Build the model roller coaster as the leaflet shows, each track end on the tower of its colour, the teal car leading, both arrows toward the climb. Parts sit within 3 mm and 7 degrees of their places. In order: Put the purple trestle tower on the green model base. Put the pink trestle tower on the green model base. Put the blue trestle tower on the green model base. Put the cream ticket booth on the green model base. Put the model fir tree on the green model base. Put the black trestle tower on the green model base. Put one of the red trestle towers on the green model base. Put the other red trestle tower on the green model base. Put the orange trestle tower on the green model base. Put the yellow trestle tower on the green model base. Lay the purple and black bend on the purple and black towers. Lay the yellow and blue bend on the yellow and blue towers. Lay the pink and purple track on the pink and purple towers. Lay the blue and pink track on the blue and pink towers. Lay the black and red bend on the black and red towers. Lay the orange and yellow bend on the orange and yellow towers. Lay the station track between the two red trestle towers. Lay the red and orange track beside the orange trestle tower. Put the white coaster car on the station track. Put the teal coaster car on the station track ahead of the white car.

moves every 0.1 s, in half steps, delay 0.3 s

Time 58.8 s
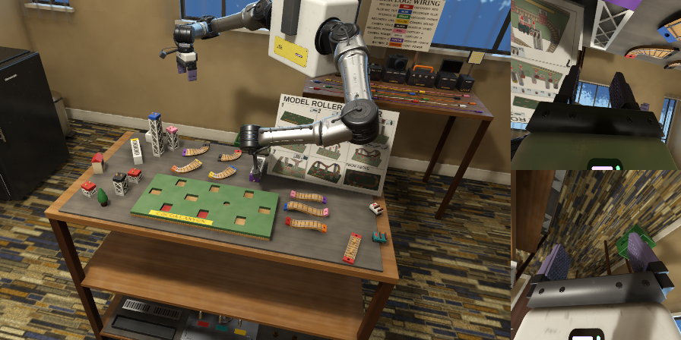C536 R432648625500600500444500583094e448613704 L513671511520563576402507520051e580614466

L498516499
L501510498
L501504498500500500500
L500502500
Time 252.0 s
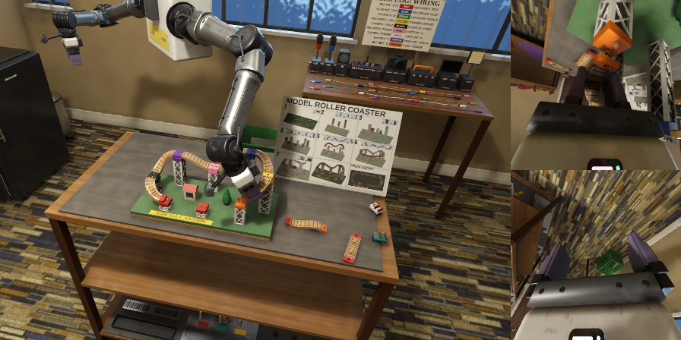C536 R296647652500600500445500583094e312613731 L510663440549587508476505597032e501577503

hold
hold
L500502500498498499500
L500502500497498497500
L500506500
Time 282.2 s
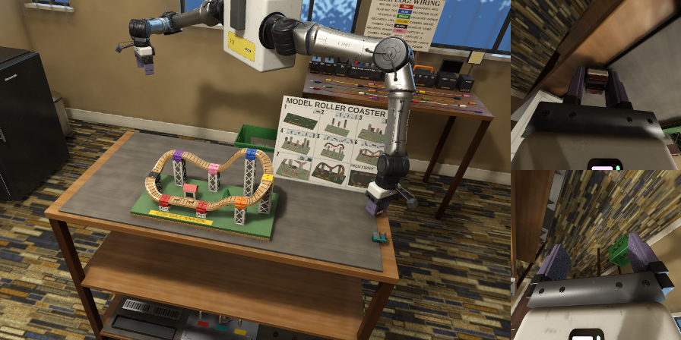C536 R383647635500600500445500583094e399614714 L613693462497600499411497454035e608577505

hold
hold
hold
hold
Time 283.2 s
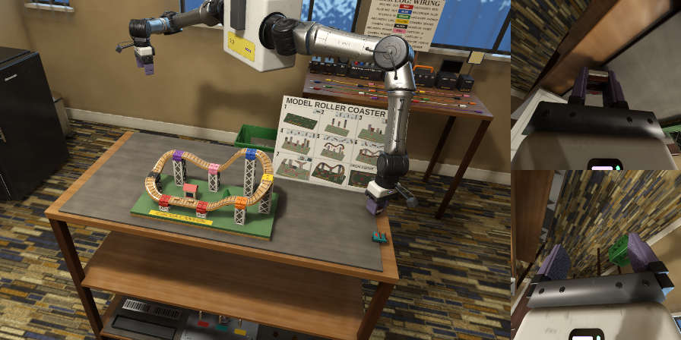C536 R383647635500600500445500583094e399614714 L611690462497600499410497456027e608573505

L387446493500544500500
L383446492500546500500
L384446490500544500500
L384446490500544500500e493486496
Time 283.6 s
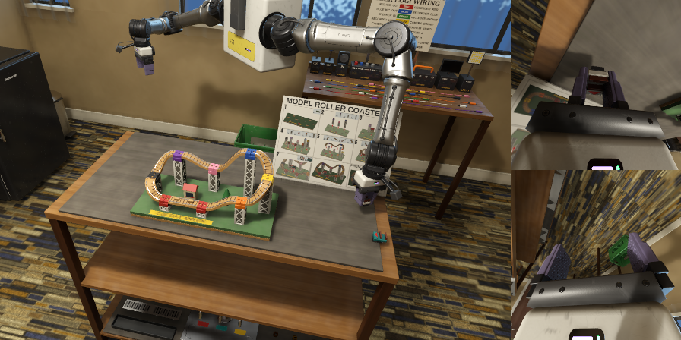C536 R383648635500600500445500583094e399614714 L594679461497600499402497479027e604563503

L386446492500546500500e494500492
L384446490499546502500
L384446490499544502500
L384446490498544499500
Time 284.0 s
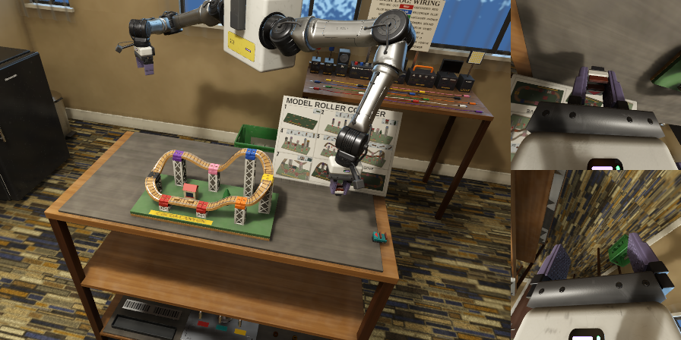C536 R383648635500600500445500583094e399614714 L570668459498600500401498511027e602560502

L386446492498546499500
L385446493500546500500
L386448492500544500500
L384452490500544500500
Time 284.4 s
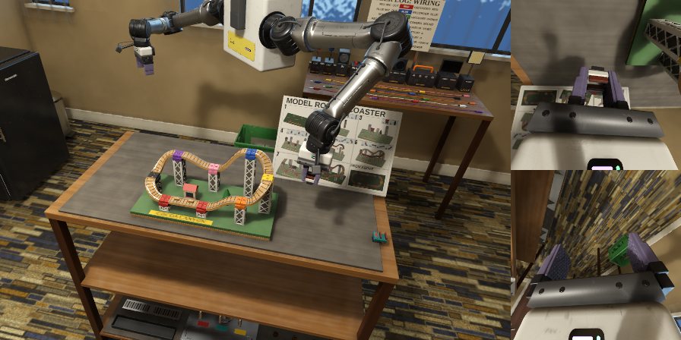C536 R383648635500600500445500583094e399613714 L546657457498600499409499542027e598563497

L384466490500544500500
L383486492500546500500
L383512492500546500500
L384534490500546500500
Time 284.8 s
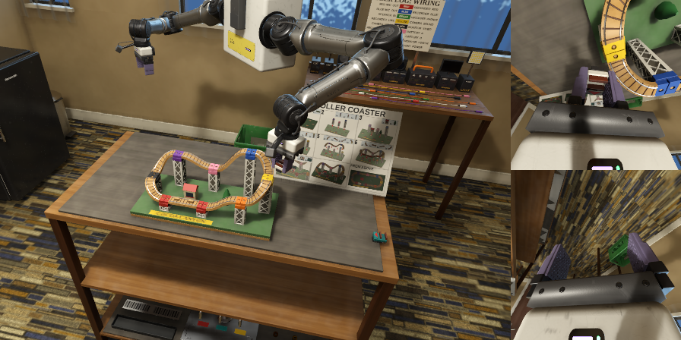C536 R383648635500600500445500583094e399613714 L522646455498600500428499569027e590572488

L384546490500544500500
L385550493497544500500
L383552492497546500500
L383554492500546500500e389564479
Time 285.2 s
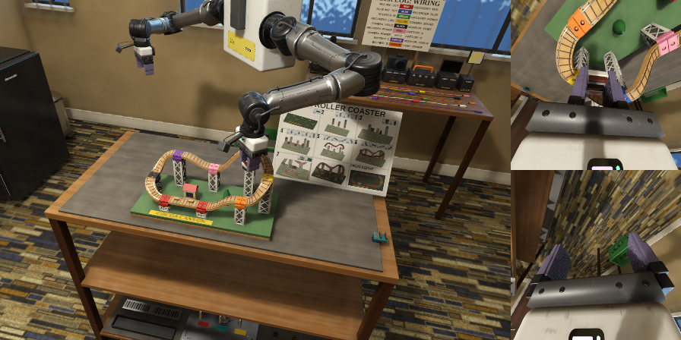C536 R383647635500600500445500583094e399613714 L495651453499600501457498591027e572589477

L384552490500544500500
L387550490499544502500
L396550492499542502500
L407550494497538500500
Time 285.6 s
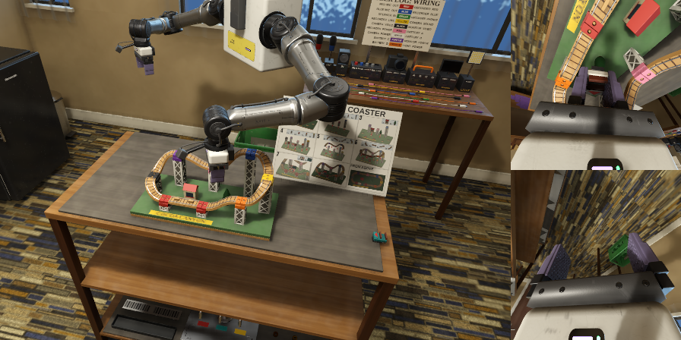C536 R383648635500600500445500583094e399614714 L474660451499600502485498599027e549604473

L433544495497526500500
L457536495499516502500
L483524496499508502500
L497514497
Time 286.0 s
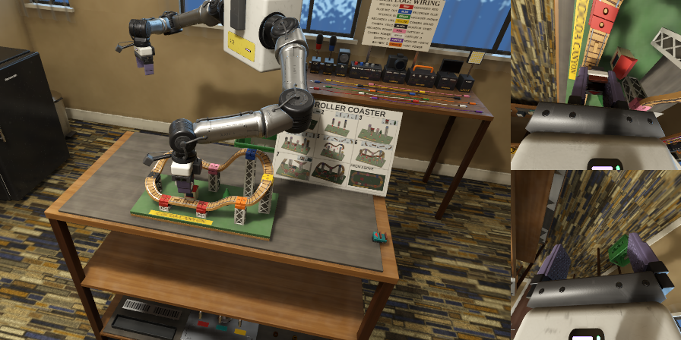C536 R383647635500600500445500583094e399614714 L453670450500600501514499599027e529612474

L501506498
hold
hold
hold
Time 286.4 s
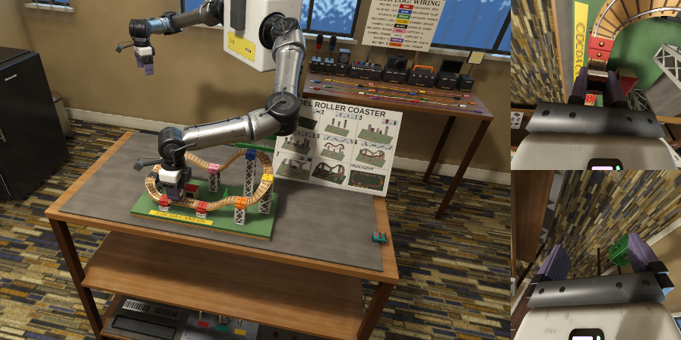C536 R383647635500600500445500583094e399614714 L450674449499600501519499598027e526614475

hold
L500502500501498498500
L502504501
L502506501
L500508500
L500510500
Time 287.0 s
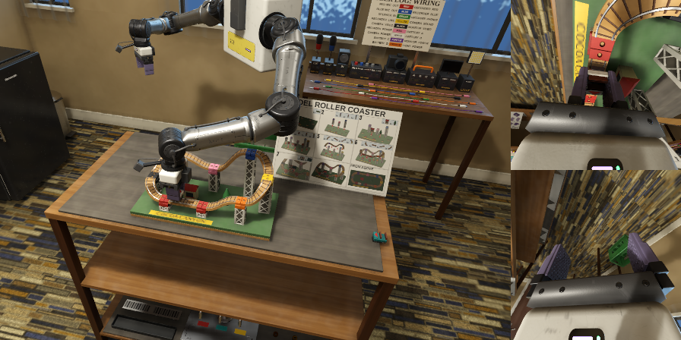C536 R383648635500600500445500583094e399614714 L450675449500600501518499598027e526614475

L500512500
L500512500
L500510500
L500506500
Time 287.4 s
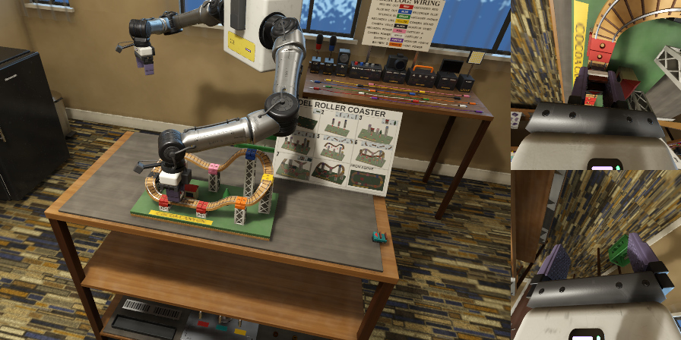C536 R383647635500600500445500583094e399614714 L450677450500600501518499598027e526615475

hold
hold
hold
hold
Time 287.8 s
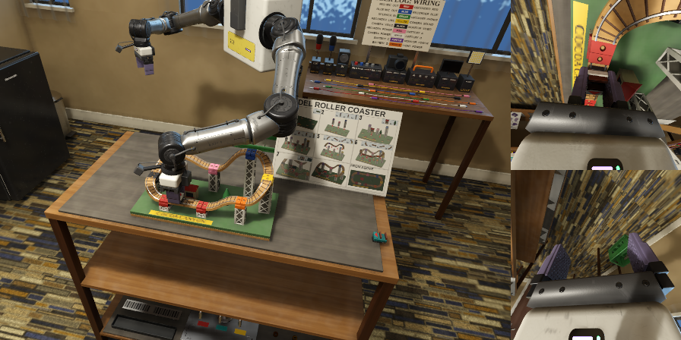C536 R383648635500600500445500583094e399614714 L450678449500600501518499598027e525615475

L502504501500500500511
hold
hold
hold
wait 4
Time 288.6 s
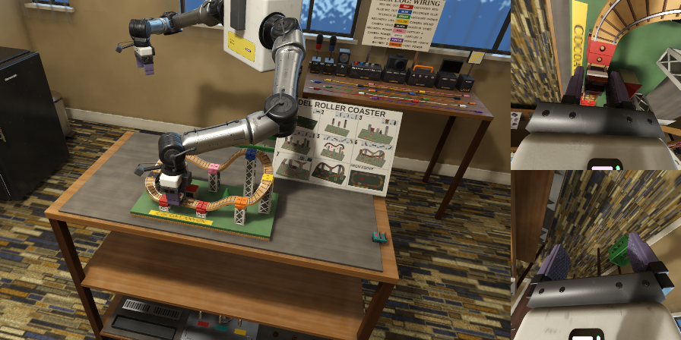C536 R383647635500600500445500583094e399614714 L450678450500600501518499598038e525615475

L500490500
L501476498500500500508
L508454497500496500500
L520438496500488500500
L545434494500474500500
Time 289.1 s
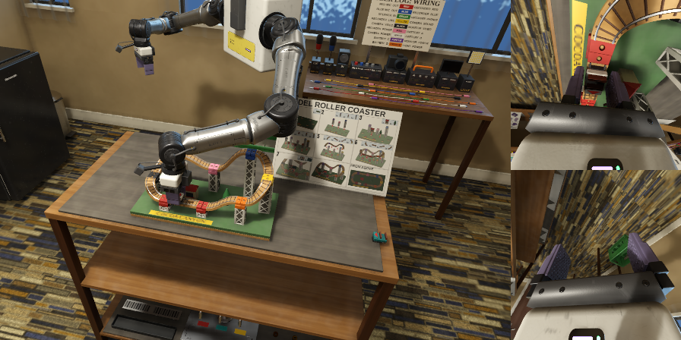C536 R383647635500600500445500583094e399614714 L450676450500600501518499598038e526615475

L569442490500460500500
L597458488500446500500
L612468486501436498500e606456499
L619474484501430498500
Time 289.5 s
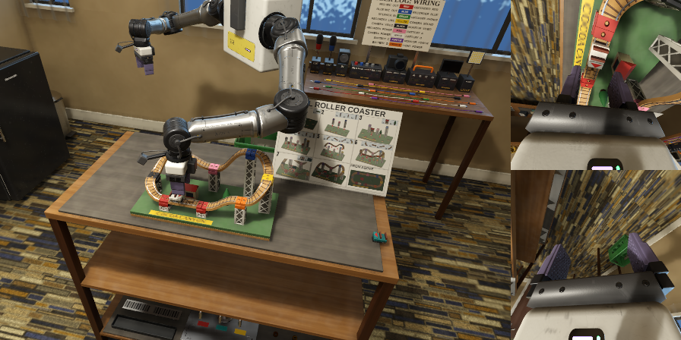C536 R383647635500600500445500583094e399614714 L458664448500600501501499600046e536609473

L619472484501430498500
L621474485501430498500
L619474484500430500500
L619476484500430500500
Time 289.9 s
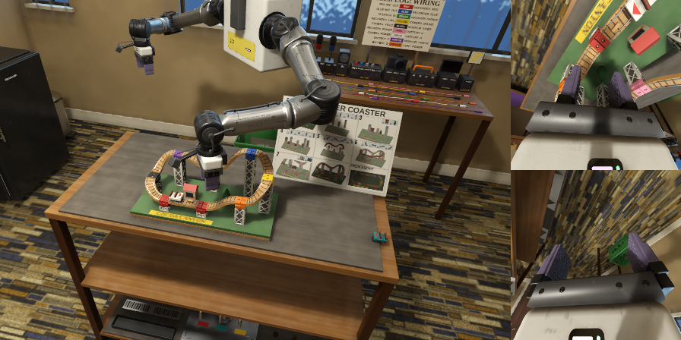C536 R383647635500600500445500583094e399613714 L482657445500600501454499589046e558599474

L619478484501432498500
L621482485501432498500
L621488485501430498500
L618502485500430500500
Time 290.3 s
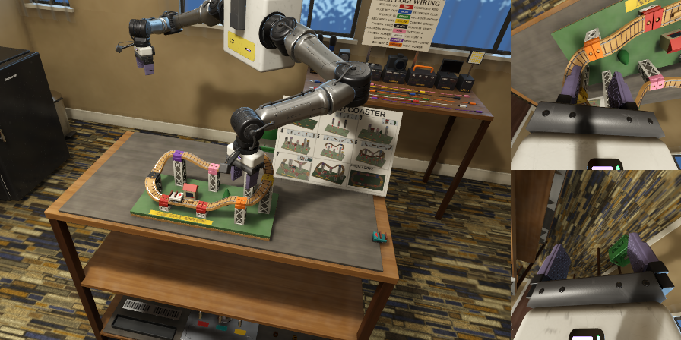C536 R383647635500600500445500583094e399613714 L507652442500600501417499556046e577586479

L615516485500432500500
L615530485500434500500e535462530
L615540485501434498500e529476525
L612546486500436497500
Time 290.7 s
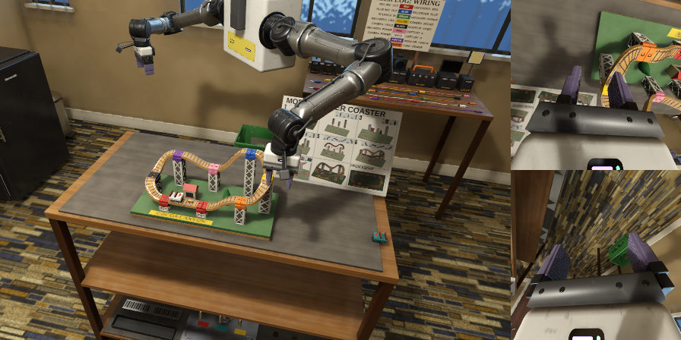C536 R383648635500600500445500583094e399613714 L531652439499600501400499509046e589572487

L612548486498436499500
L612548486498436499500
L614546484500434500500
L612546486500434500500
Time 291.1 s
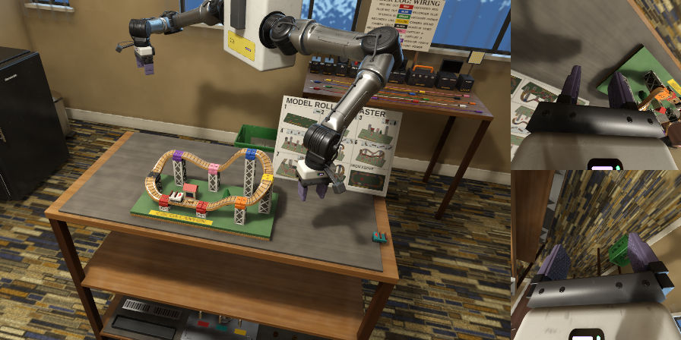C536 R383647635500600500445500583094e399613714 L555661436500600501407500463046e593568491

L612548486498434499500
L612548486498436499500
L610548486500436500500
L601544487500440500500
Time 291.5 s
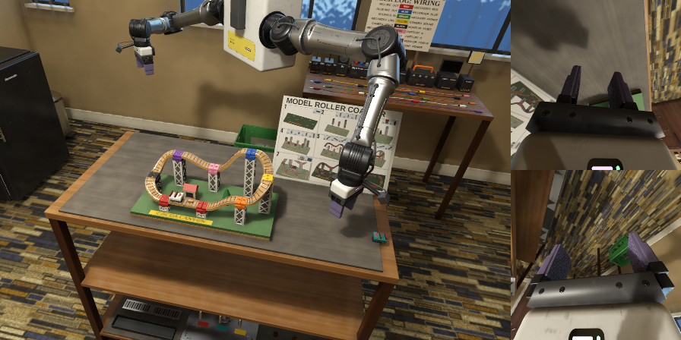C536 R383647635500600500445500583094e399613714 L578671433500600500435500424046e594569491

L591542489498446499500
L570536492498460499500
L548528493500474500500
L522520495500488500500
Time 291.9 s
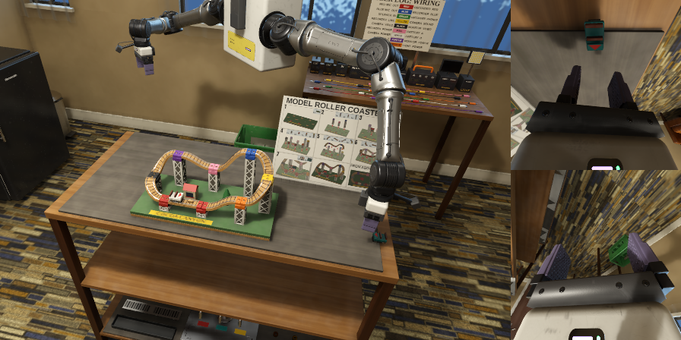C536 R383647635500600500445500583094e399613714 L600680431500600500472500404046e591577488

L507512498
hold
hold
hold
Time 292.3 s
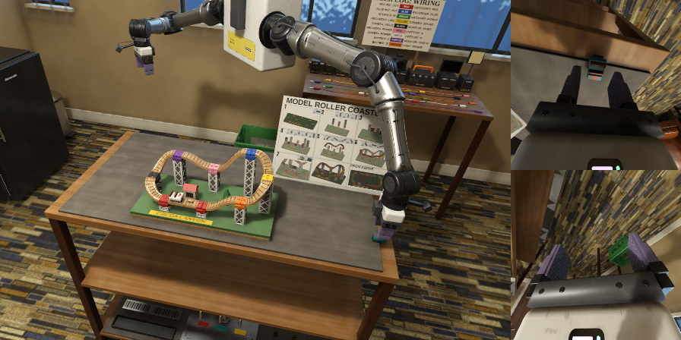C536 R383647635500600500445500583094e399613714 L606685430499600500484500401046e588582486

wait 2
L500508500500498500500
L498516499
L498526499
L500530500500500500489
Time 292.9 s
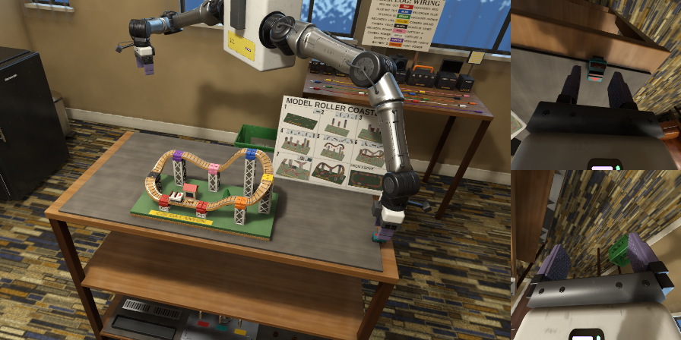C536 R383647635500600500445500583094e399613714 L606685430500600500485500401046e588583486

L499530502
L500522500
L500512500
hold
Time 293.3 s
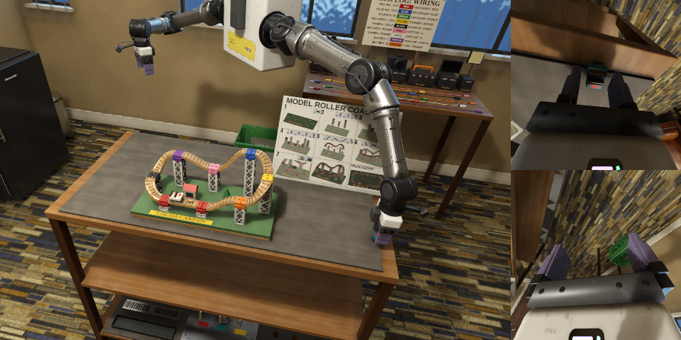C536 R383647635500600500445500583094e399613714 L606691430499600500485500401046e585588484

hold
L500500500500500500465
hold
hold
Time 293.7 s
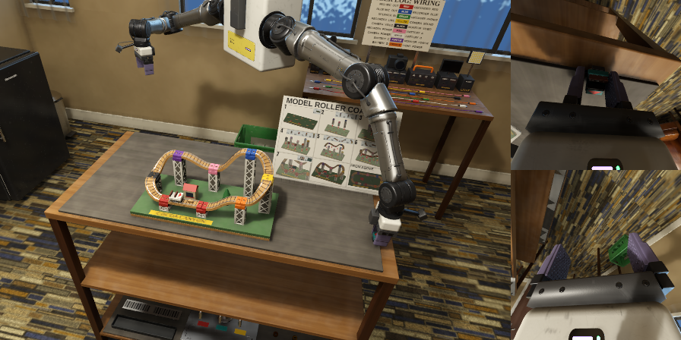C536 R383647635500600500445500583094e399613714 L606693430500600500485500401035e584589484

hold
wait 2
L497492500500502500500
L490482502500508500500
L472468505500518500500
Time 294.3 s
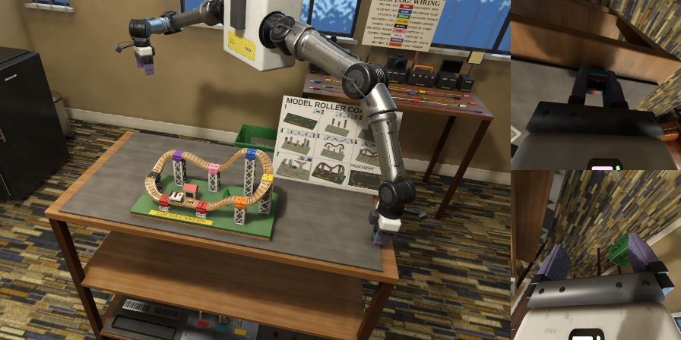C536 R383647635500600500445500583094e399613714 L606693430500600500485500401027e584589484

L449458507500532500500
L421450509500548500500
L402446510502560501500
L392444513500568500500
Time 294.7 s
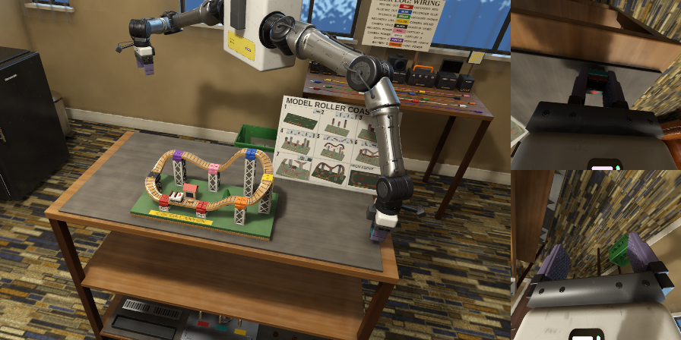C536 R383648635500600500445500583094e399613714 L600687431500600500472500404027e588582486

L390446514500570500500
L390448514500570500500
L389448513502570501500e508488509
L389446513502570501500
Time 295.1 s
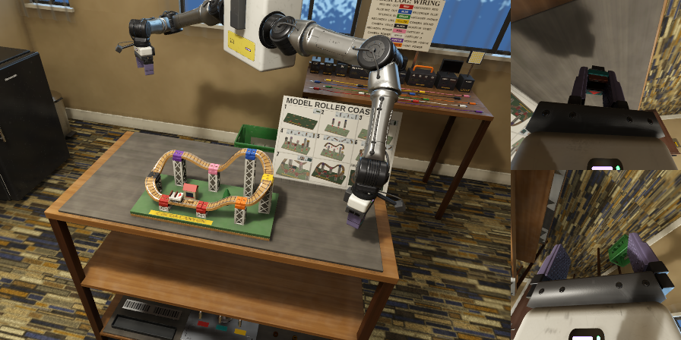C536 R383647635500600500445500583094e399613714 L579676433500600499433500426027e593572490

L390448514502568501500
L390448514501568498500
L388448514500568500500
L389448513500568500500
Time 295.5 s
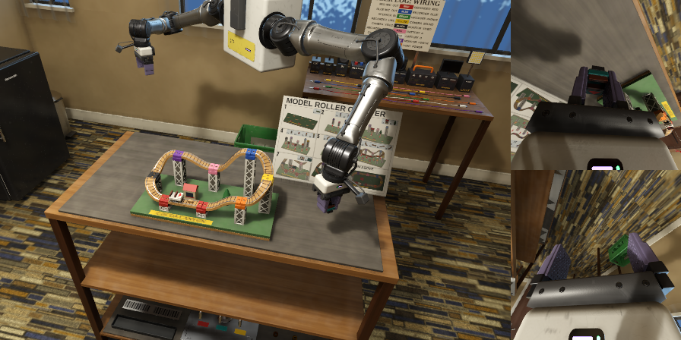C536 R383647635500600500445500583094e399613714 L554663436500600500404500473027e593570491

L390450514502568501500
L388458514502570501500
L385470515500572500500
L385490515500572500500
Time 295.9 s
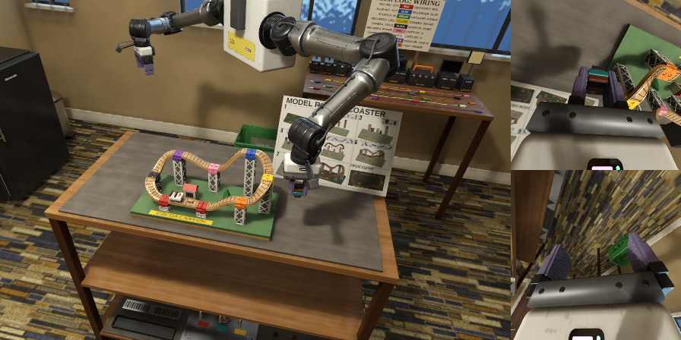C536 R383647635500600500445500583094e399613714 L534654438500600500401500516027e590574488

L385508515500572500500
L385526515500572500500
L385538515500572500500
L388544514500570500500
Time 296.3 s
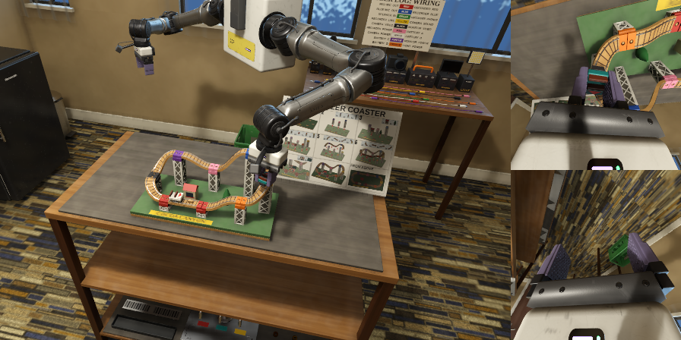C536 R383648635500600500445500583094e399613714 L510650441500600500423500563027e579584480

L388548514500570500500e407556476
L388548514499570502500
L389548513499570502500
L400548512499562502500
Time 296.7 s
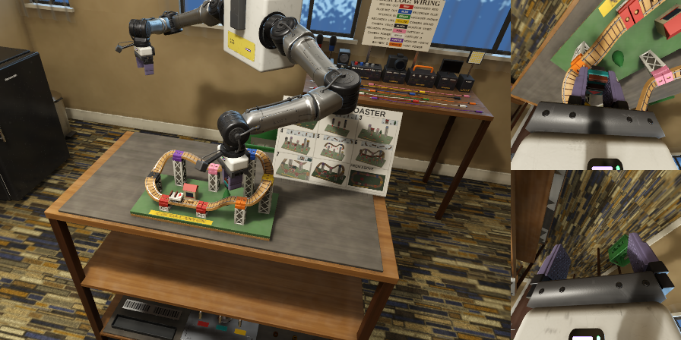C536 R383648635500600500445500583094e399614714 L486659444500600501464499593027e561597474

L414548511500554500500
L441542507500538500500
L465534504497522500500
L487522502499510502500
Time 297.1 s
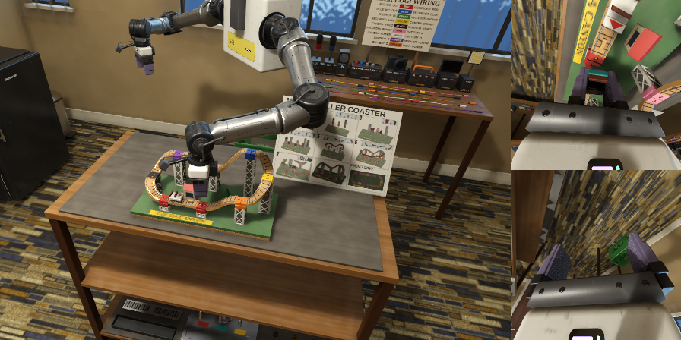C536 R383647635500600500445500583094e399614714 L465669447500600501508499600027e541607472

L496514502
L501506498500500500500
hold
hold
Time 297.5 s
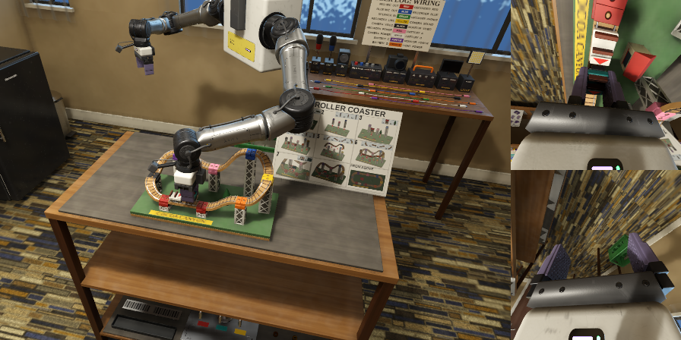C536 R383647635500600500445500583094e399614714 L461674447500600500519500598027e536610473

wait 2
L500502500
L500504500500498500500
L502506501
L502508501
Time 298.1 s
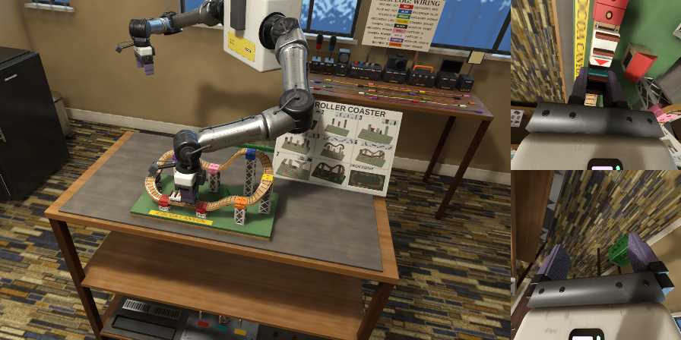C536 R383647635500600500445500583094e399614714 L461675447500600500519500598027e536610473

L500512500
L500512500
L500512500
L500508500
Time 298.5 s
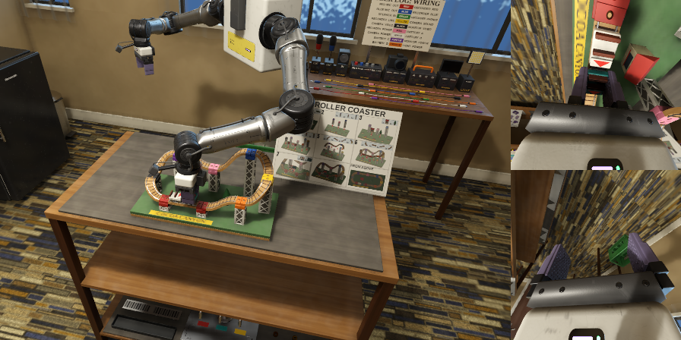C536 R383647635500600500445500583094e399614714 L461676447500600500518500598027e536611473

hold
L500504500
hold
hold
hold
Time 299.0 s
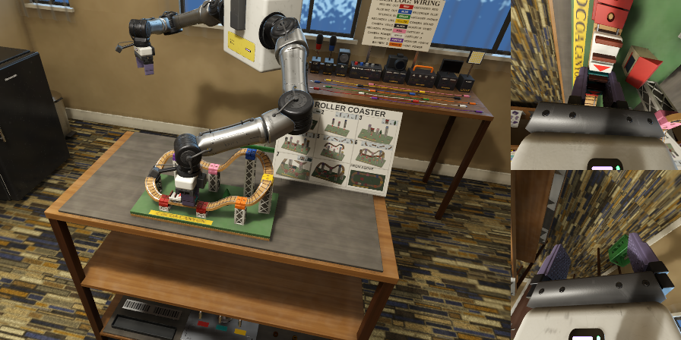C536 R383648635500600500445500583094e399614714 L461678447500600500518500598027e536611474

L500504500500500500511
hold
hold
hold
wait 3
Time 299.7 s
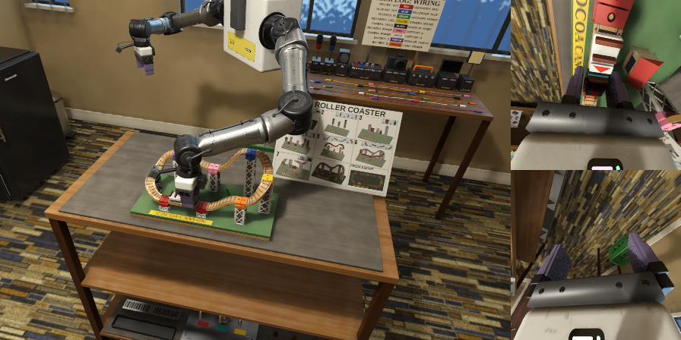C536 R383647635500600500445500583094e399614714 L461678447500600500518500598038e536612474

hold
L500490500
L500476500
L498448499
L500424500500500500540
L500402500500500500540
L500390500500500500540e512454489
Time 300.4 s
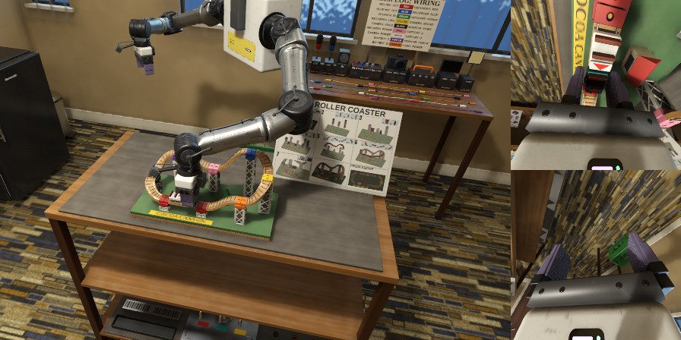C536 R383647635500600500445500583094e399614714 L461675447500600500518500598038e536610473

L498386499500500500540
L498396499500500500540
L500418500501500498540
L502440501501500498536
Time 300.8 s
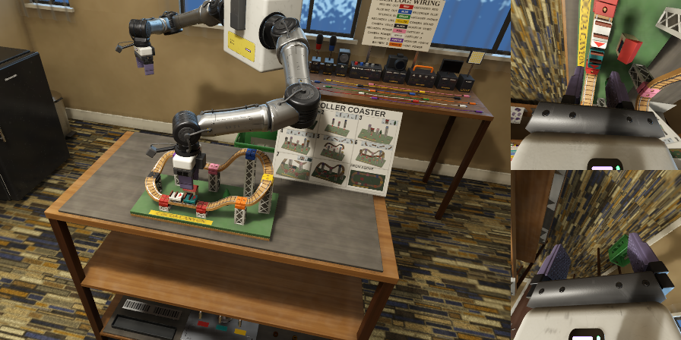C536 R383647635500600500445500583094e399613714 L461654447500600500518501598045e539601471

L500464500
L500482500
hold
hold
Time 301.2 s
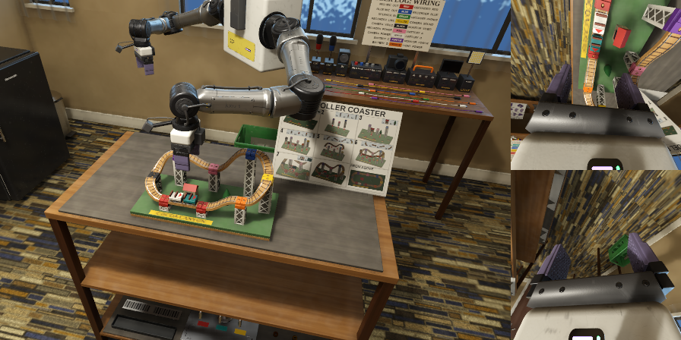C536 R383648635500600500445500583094e399613714 L461638447500600500518500598081e539597470

hold
hold
L500500500
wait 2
B499500500
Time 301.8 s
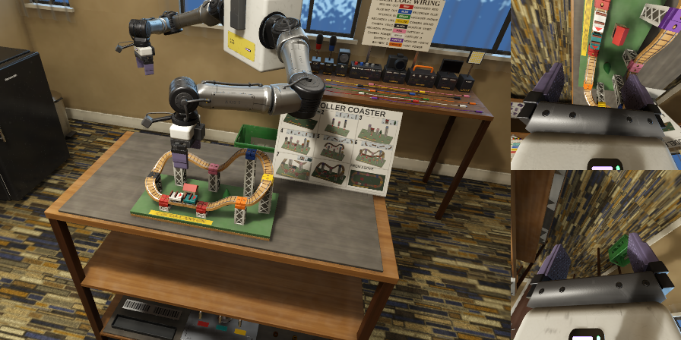C536 R383647635500600500445500583094e399613714 L461637447500600500518500598094e539597470

B496503500
R500500503 B491508500
L503500500 B486514500
B481519500
B477523499
B472527499
